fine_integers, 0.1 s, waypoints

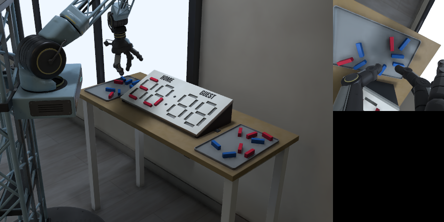R 359 636 103, 9 8 -99, 57 82 12, 33, tips 0 -29 176, 30 124 157, 0 27 178, -30 124 157. Base. Camera 331 -1405 822, 11 90 -43, 99 -12 1
35903,63640,10341,9187,29331,1580,3308,0,-2900,17578,3034,12415,15741,0,2738,17791,-3034,12425,15688,0,0,0

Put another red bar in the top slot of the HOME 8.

32488,67968,7271,8536,29873,1096,3375,0,-2915,17572,3034,12469,15689,0,2777,17845,-3034,12433,15679,3,1,11
